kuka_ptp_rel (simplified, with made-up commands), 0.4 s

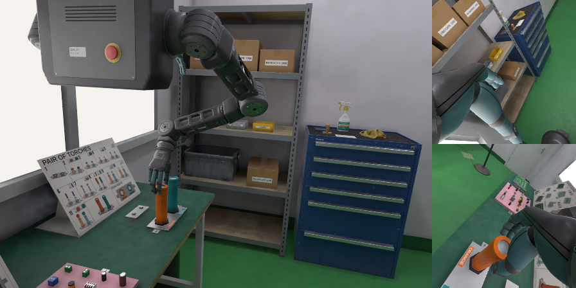R joints 55 27 -110 106 86 -71 -102, 185 -65 155, 0 1 -100, -100 -2 0, 59, tips 15 10 124, 24 84 126, 6 84 126, -10 40 66. L joints 62 -5 -6 73 19 -101 -18, 681 99 589, 0 1 -100, -82 58 0, 96, tips 15 12 123, 21 -106 124, 4 -106 125, -13 -107 122. Torso joints 555. Base. Camera -742 -505 563, 94 24 -22, 26 -97 4

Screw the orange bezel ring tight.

R: PTP_REL {A1 3.65, A2 -13.49, A3 -7.76, A4 -2.39, A5 -6.44, A6 -16.21, A7 -24.42}
R: GRIP(58.4)
